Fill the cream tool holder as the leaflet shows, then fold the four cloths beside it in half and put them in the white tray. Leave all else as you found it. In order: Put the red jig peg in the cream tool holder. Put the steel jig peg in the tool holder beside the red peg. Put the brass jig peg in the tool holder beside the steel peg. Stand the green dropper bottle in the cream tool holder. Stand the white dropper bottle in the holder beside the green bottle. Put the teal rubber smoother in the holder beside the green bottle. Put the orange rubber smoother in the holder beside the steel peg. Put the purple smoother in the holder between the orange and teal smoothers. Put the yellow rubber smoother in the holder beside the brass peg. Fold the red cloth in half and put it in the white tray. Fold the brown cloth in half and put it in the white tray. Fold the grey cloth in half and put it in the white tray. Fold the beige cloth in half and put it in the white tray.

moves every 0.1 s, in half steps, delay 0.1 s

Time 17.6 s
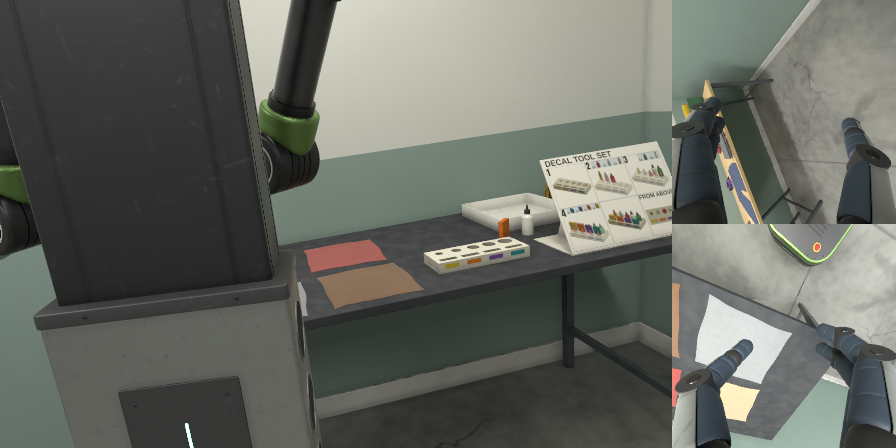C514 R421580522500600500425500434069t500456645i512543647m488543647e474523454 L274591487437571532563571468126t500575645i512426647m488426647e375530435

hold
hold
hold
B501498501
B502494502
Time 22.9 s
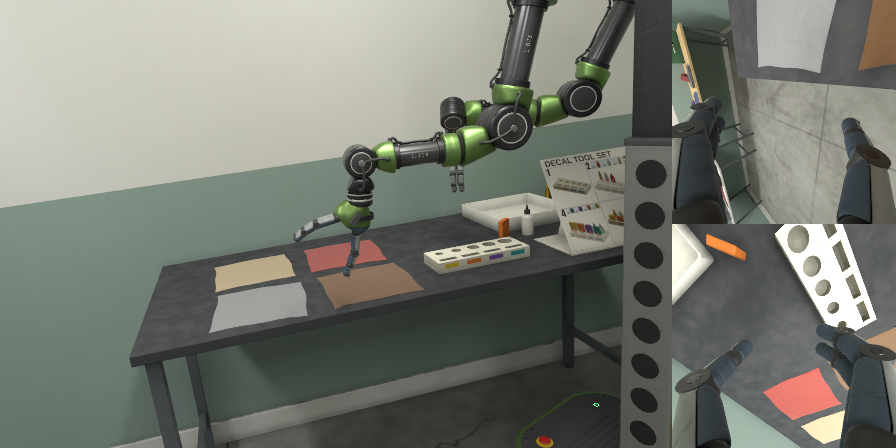C514 R589580643500600500470500405069t500456645i512543647m488543647e668523612 L482590537429570495570571506126t500575645i512426647m488426647e594530544

B503489503
B502493502
hold
L501500498
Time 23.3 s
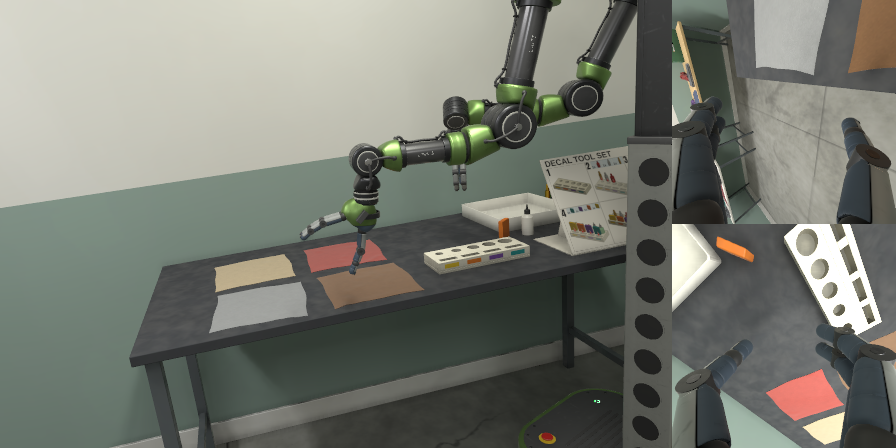C514 R591580646500600500471500404069t500456645i512543647m488543647e671523616 L485590539429570494570571506126t500575645i512426647m488426647e598530548

hold
hold
hold
hold
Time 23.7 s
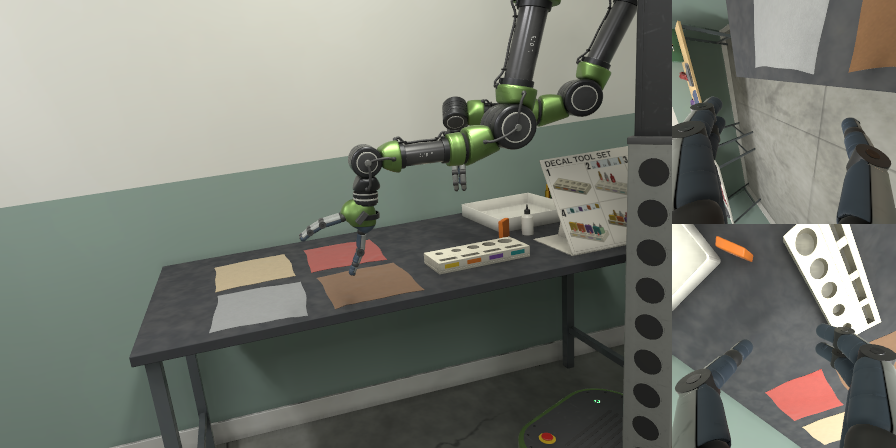C514 R590580645500600500471500404069t500456645i512543647m488543647e671523616 L484591538429570494570571506126t500575645i512426647m488426647e598530548

hold
hold
hold
hold
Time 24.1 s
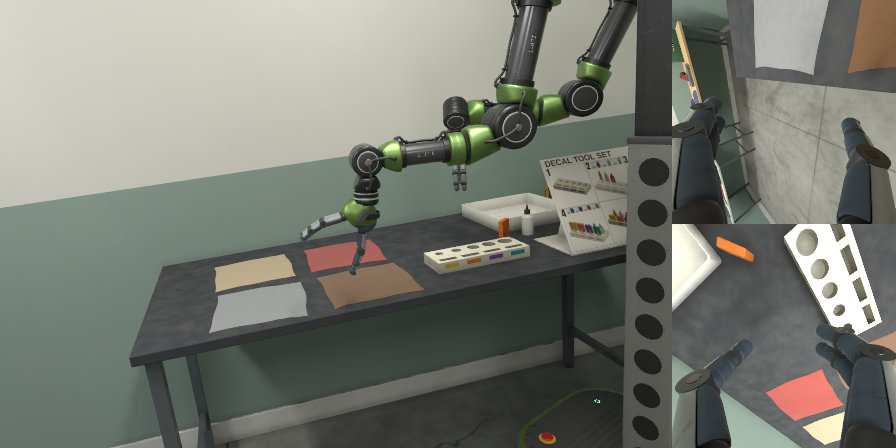C514 R591580646500600500471500404069t500456645i512543647m488543647e671523616 L485590538429570494570571506126t500575645i512426647m488426647e598530548

E509507
E532526
E563551
E587570
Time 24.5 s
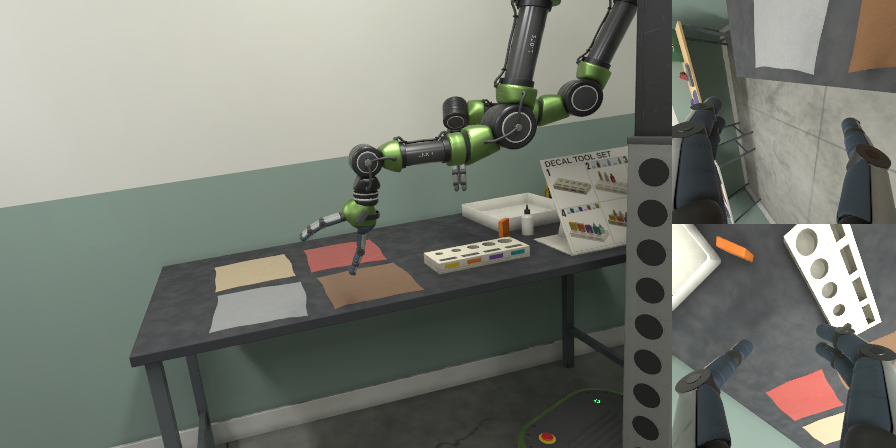C514 R591580645500600500471500404069t500456645i512543647m488543647e671523616 L485590538429570494570571506126t500575645i512426647m488426647e598530548

E590573
E571558
hold
hold
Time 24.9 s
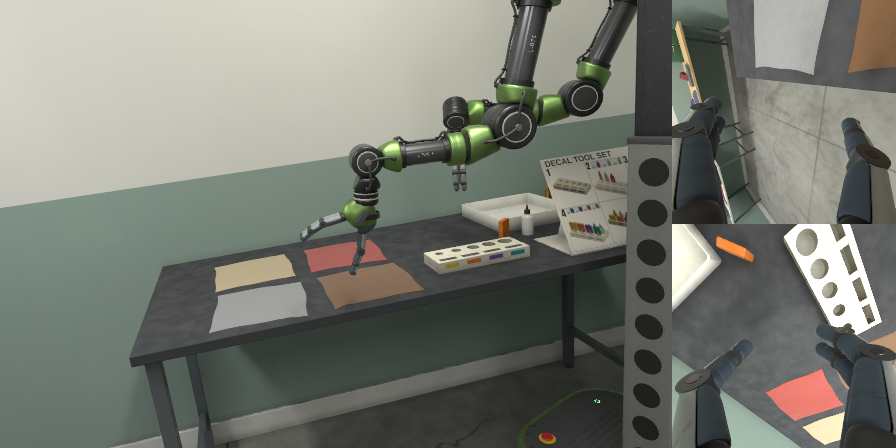C514 R591580645500600500471500404069t500456645i512543647m488543647e671523616 L485590538429570494570571506126t500575645i512426647m488426647e598530548

hold
hold
hold
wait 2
R518500514500504500500
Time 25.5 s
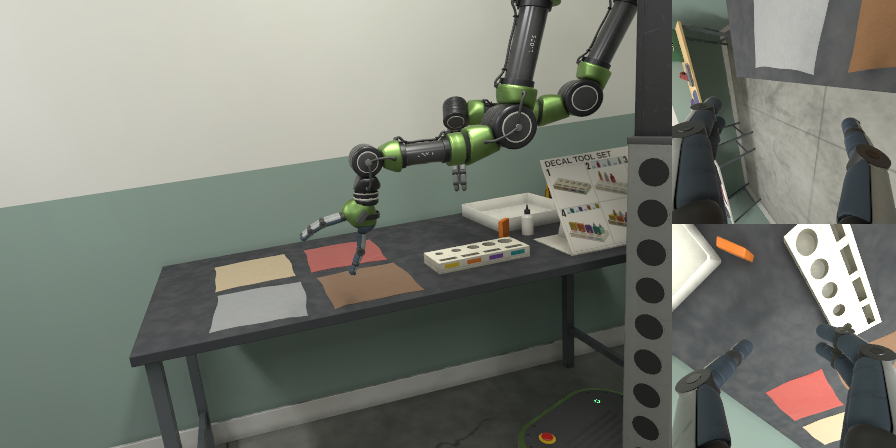C514 R591580646500600500471500404069t500456645i512543647m488543647e671523616 L485590538429570494570571506126t500575645i512426647m488426647e598530548

R533500531500508500500
R551502551500512500500
R562502565500514500500
R573504576500518500500
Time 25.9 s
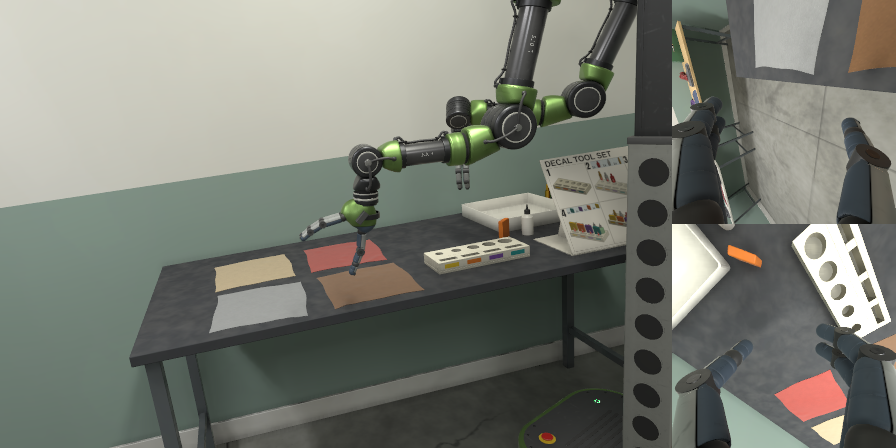C514 R596580651500600500466500406069t500456645i512543647m488543647e674524617 L485590538429570494570571506126t500575645i512426647m488426647e598530548

R579502583500520500500
R583504584500520500500
R583504586500520500500
R583504586502520500500
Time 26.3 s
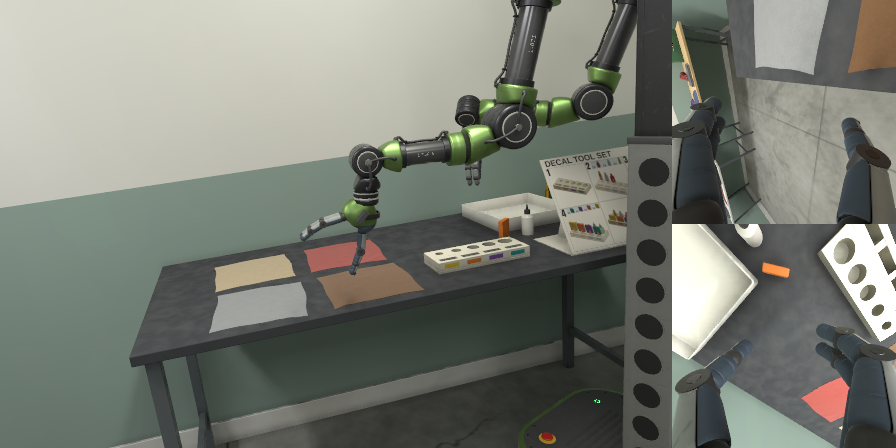C514 R609581666500600500456500410069t500456645i512543647m488543647e682527620 L485590538429570494570571506126t500575645i512426647m488426647e598530548

R583504586502520500500
R583504586502520500500
R583504586500520500500
R585504586500520500500
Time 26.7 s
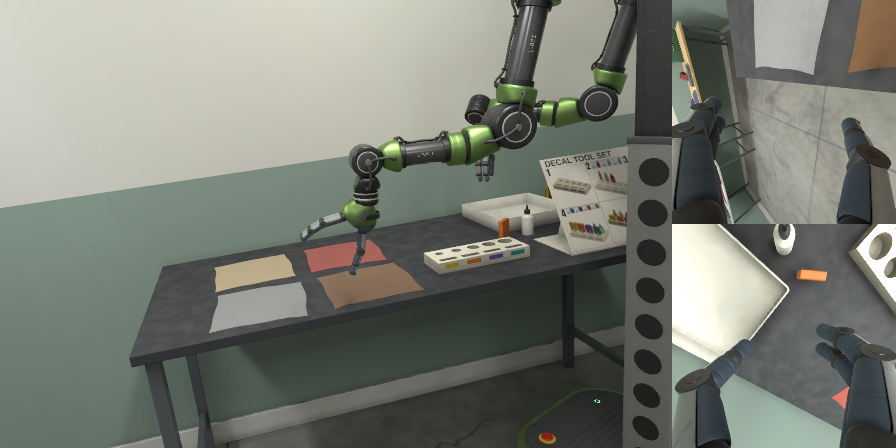C514 R623582681500600500445500416069t500456645i512543647m488543647e688528623 L485590538429570495570571506126t500575645i512426647m488426647e598530548

R585504584500520500500i500499500m500499500
R588506581502522498500
R591508573502522498500t500501500
R599510565500522498500
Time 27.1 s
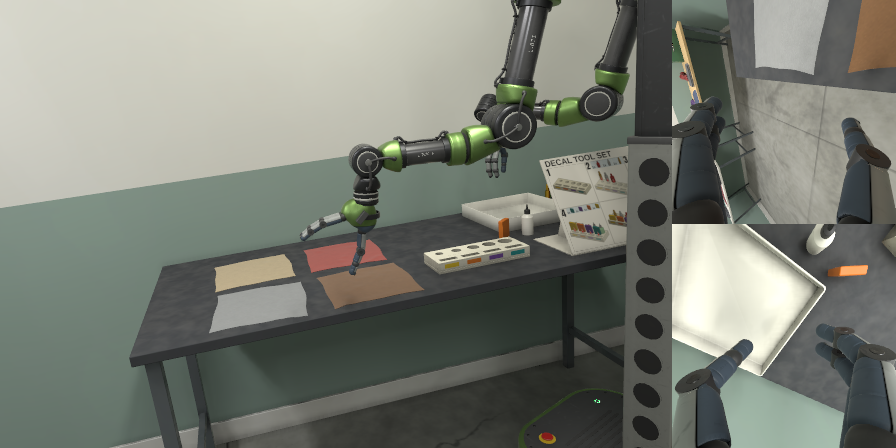C514 R638583695500600500435500424069t500456645i512543647m488543647e692529626 L485590538429570494570571506126t500575645i512426647m488426647e598530548

R605512556500522500500
R611514549500522500500t500504500i500497500m500497500
R612518541502522500500t500502500i500498500m500498500
R613518539502522500500t500504500i500497500m500497500
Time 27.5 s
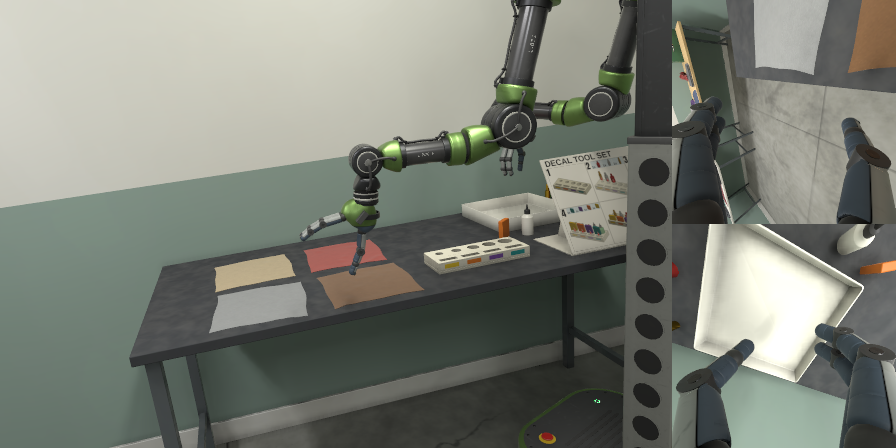C514 R656585705500600499425499433065t500459645i512541647m488541647e697529627 L485590538429570495570571506126t500575645i512426647m488426647e598530548

R613518539502522498500t500501500
R613518539500524498500t500504500i500497500m500497500
R611518538500524498500t500501500i500499500m500499500
R611518538500522500500i500499500m500499500
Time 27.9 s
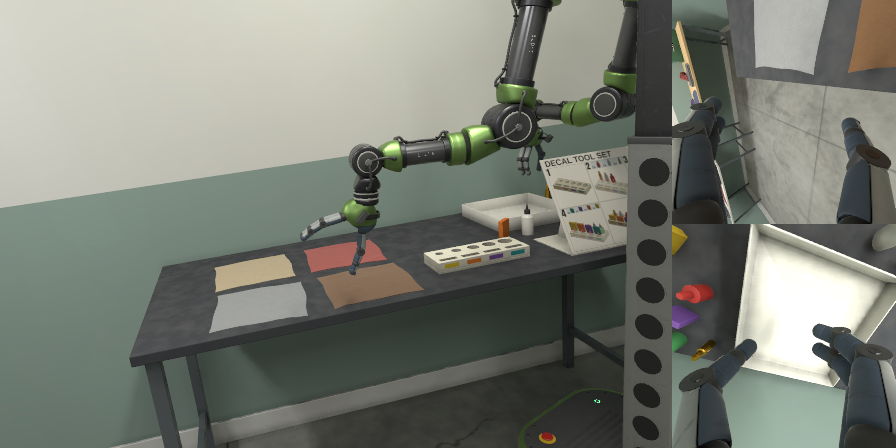C514 R675588712500600500417500444060t500461645i512539647m488539647e702530627 L485590538429570495570571506126t500575645i512426647m488426647e598530548

R613518539500522500500t500501500
R613518539500522500500t500500501i500499500m500499500
R613518539500522498500t500501500
R611520538502522498500t500504499i500497499m500497499
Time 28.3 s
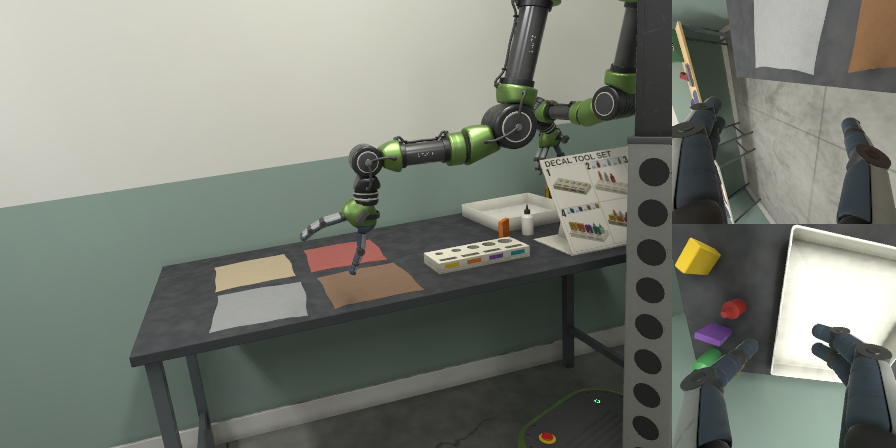C514 R694592719499600499410499456059t500462646i512538647m488538647e705530629 L485590538429570494570571506126t500575645i512426647m488426647e597530548

R609524538502522498500t500501500i500498500m500498500
R592536531500520498500t500503500i500497500m500497500
R569546524500514498500t500499500i500499500m500499500
R540550512
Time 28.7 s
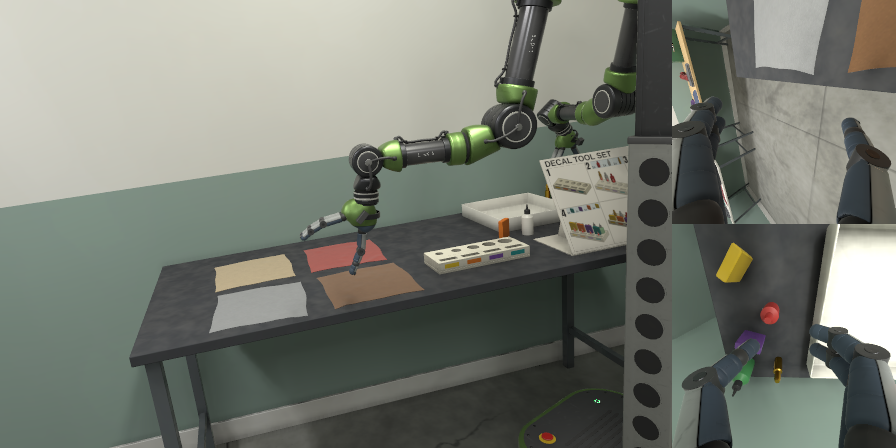C514 R711597725500600500405499468054t500464646i512536647m488536647e708529635 L485590538429570494570571506126t500575645i512426647m488426647e598530548

R518542504
R506528499
hold
hold
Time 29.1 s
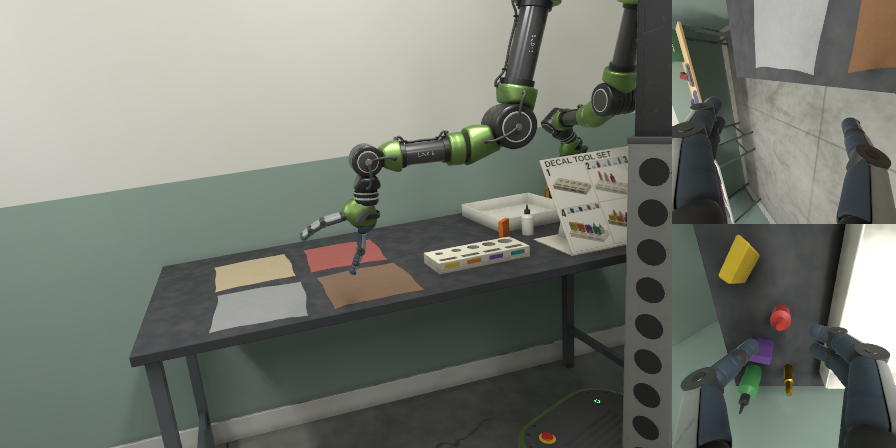C514 R715604727500600500405500469055t500463645i512535646m488535646e708528638 L485590538429570494570571506126t500575645i512426647m488426647e598530548

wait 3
R500500498
R498500498
hold
hold
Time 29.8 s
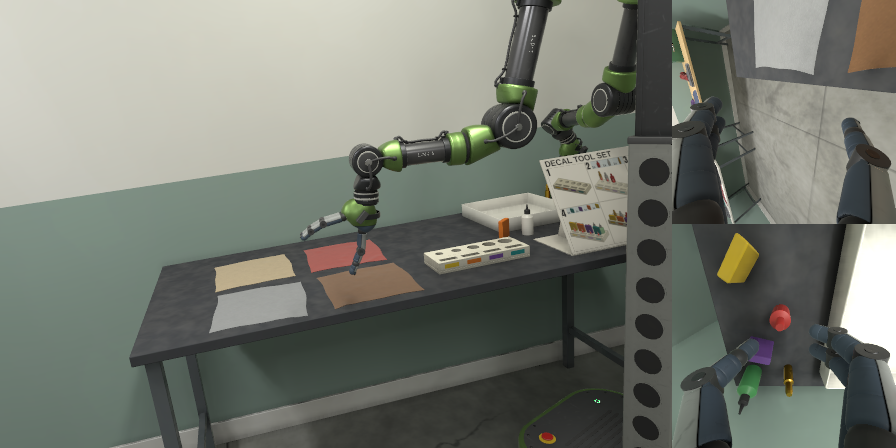C514 R714604727500600500405500469055t500463645i512535646m488535646e708528638 L485590538429570494570571506126t500575645i512426647m488426647e598530548

hold
R507514495500502500500
R510530492t500501500i500499500m500499500
R512546490
R510552492t500503500i500498500m500498500
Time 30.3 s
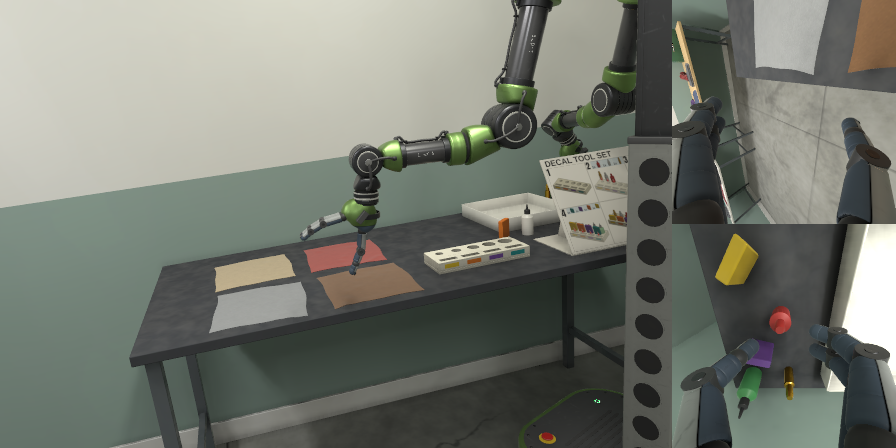C514 R715606726500600500405500470055t500463645i512535646m488535646e708528638 L485590538429570494570571506126t500575645i512426647m488426647e598530548

R507556495502500502500t500504500i500497500m500497500
R505556497t500503500
R502550498t500504500i500496500m500496500
R500540498500500500500t500501500i500499500m500499500
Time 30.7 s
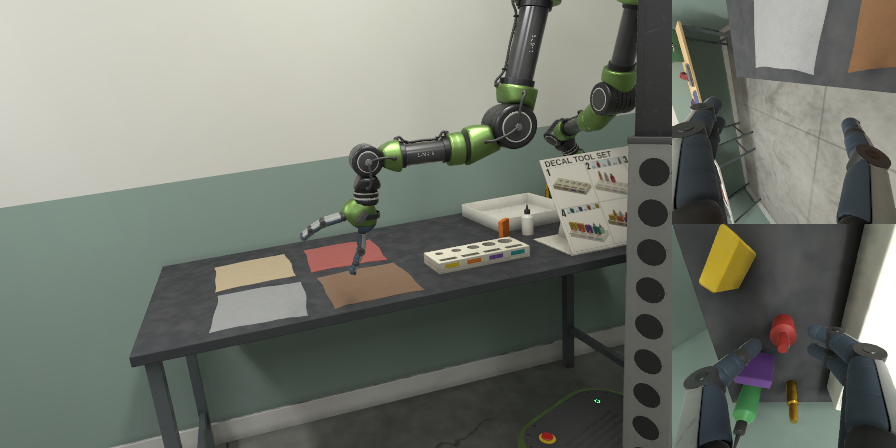C514 R716616725500600500405500470049t500467645i512533647m488533647e708527641 L485590538429570494570571506126t500575645i512426647m488426647e598530548

R500524500t500499500
Rt500499500
Rt500499500
hold
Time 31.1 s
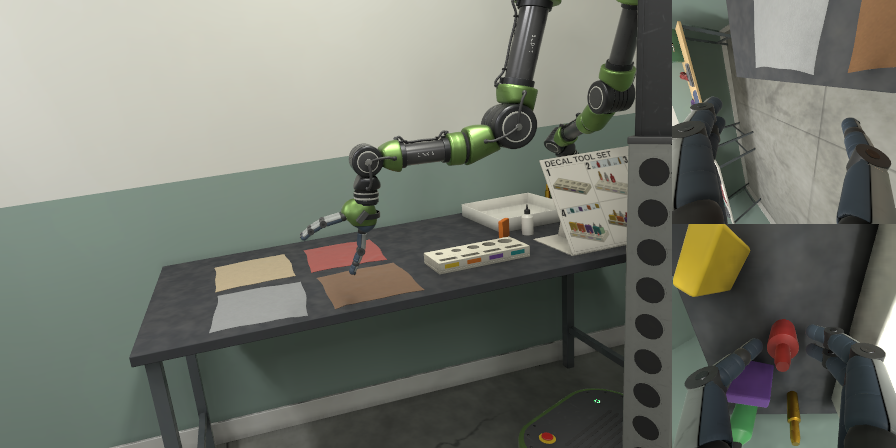C514 R716621725500600500405500470047t500467645i512532647m488532647e708526644 L485590538429570494570571506126t500575645i512426647m488426647e598530548

hold
Rt500505500i500495500m500495500
hold
Rt500505500i500495500m500495500
Rt500505500i500495500m500495500
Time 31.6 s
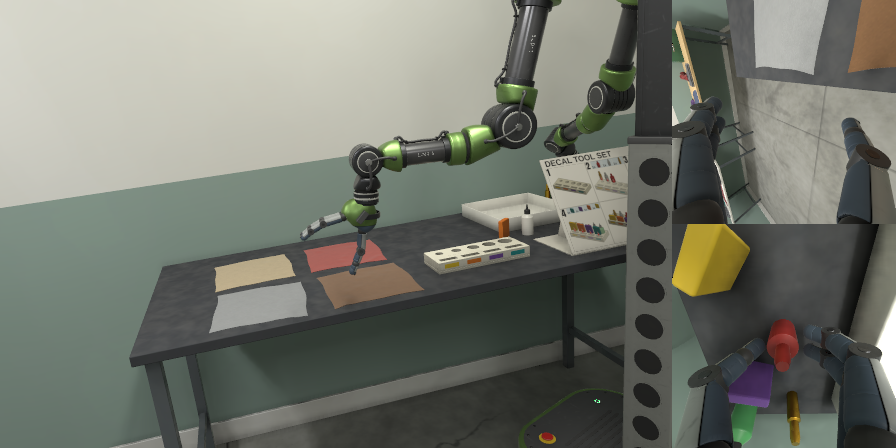C514 R716621725500600500405500470040t500471645i512528647m488528647e708526644 L485590538429570494570571506126t500575645i512426647m488426647e598530548

Rt500505500i500495500m500495500
Rt500505500i500495500m500495500
Rt500505500i500495500m500495500
Rt500505500i500495500m500495500
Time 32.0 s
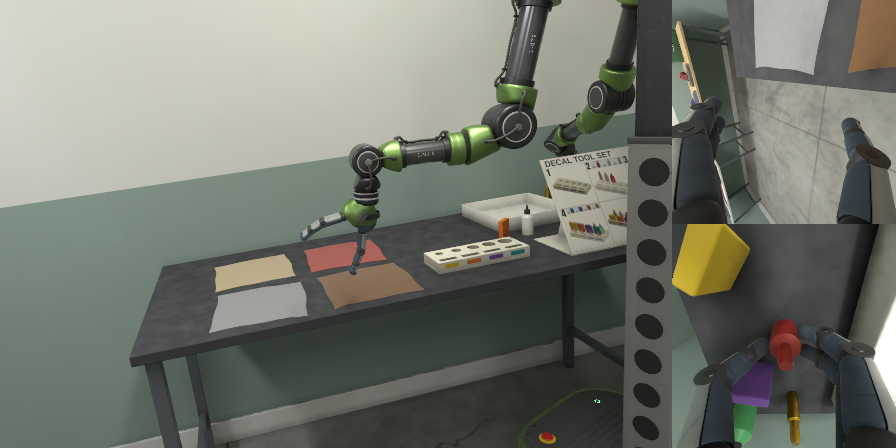C514 R716621725500600500405500470029t500476645i512523647m488523647e708526644 L485590538429570494570571506126t500575645i512426647m488426647e598530548

Rt500499500i500495500m500501500
Rt500505498i500497499m500497499
Rt500510497i500494498m500493498
Rt500511497
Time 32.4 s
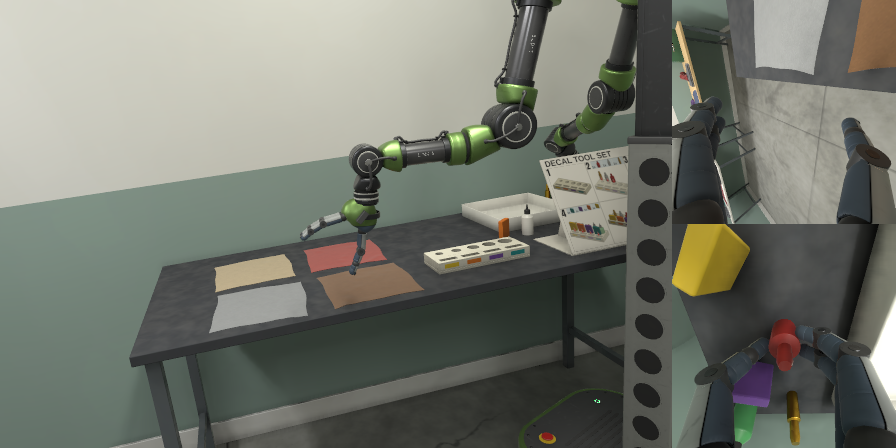C514 R716621725500600500405500470027t500477645i512521647m488522647e708526644 L485590538429570494570571506126t500575645i512426647m488426647e598530548

Rt500509497i500494498m500493498
Rt500509497i500493498m500492498
hold
hold
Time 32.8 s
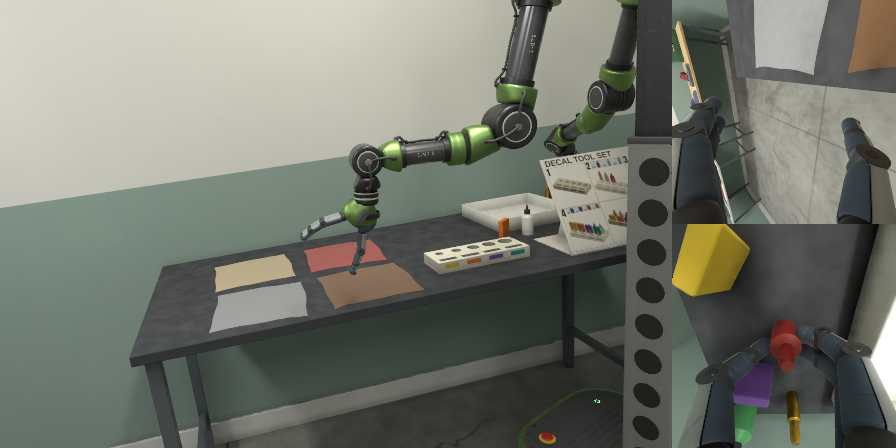C514 R716621725500600500405500470026t500478645i512521647m488522647e708526644 L485590538429570494570571506126t500575645i512426647m488426647e598530548

R502480498t500510497i500492497
R502458498m500491497
R500430498
R501412496
R493398495500498500500t500512496i500491497m500490497
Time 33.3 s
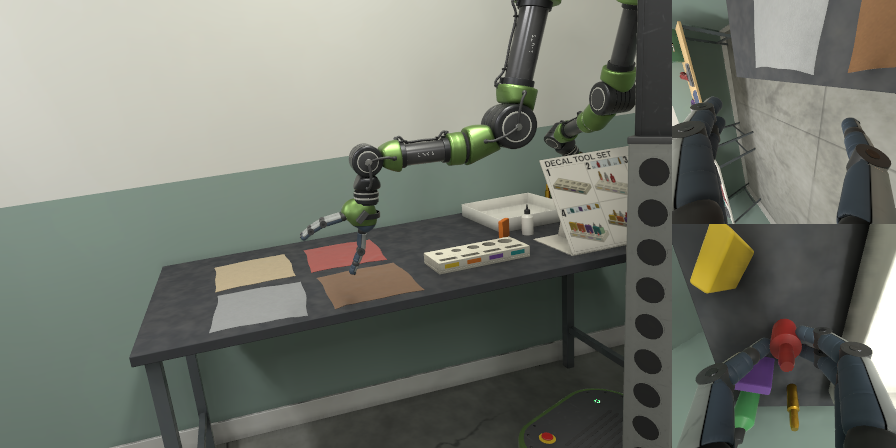C514 R716616725500600500405500470025t500478645i512521646m488522646e708527640 L485590538429570494570571506126t500575645i512426647m488426647e598530548

R484394489500496500500i500490497
R461402480500490500500
R439418469500484500500
R419444457500480500500
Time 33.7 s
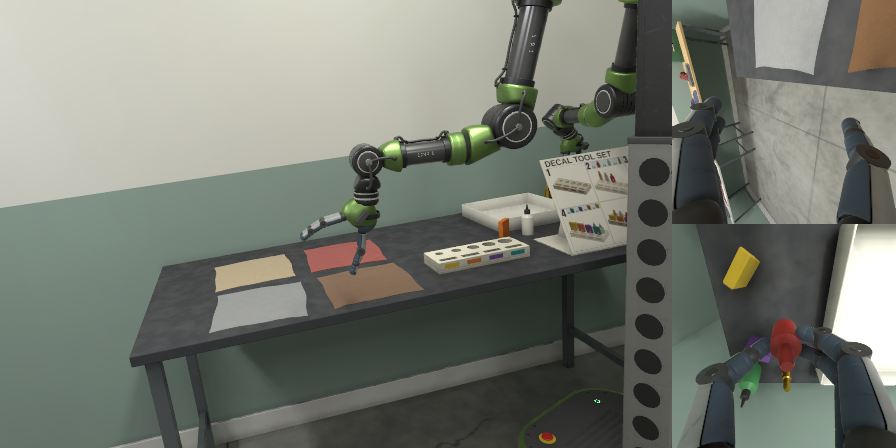C514 R713598724500600501405500468025t500479645i512521646m488522646e708529633 L485590538429570494570571506126t500575645i512426647m488426647e598530548

R405464453500478500500
R400478449498476500500
R398484449498476500500
R398486451500476502500
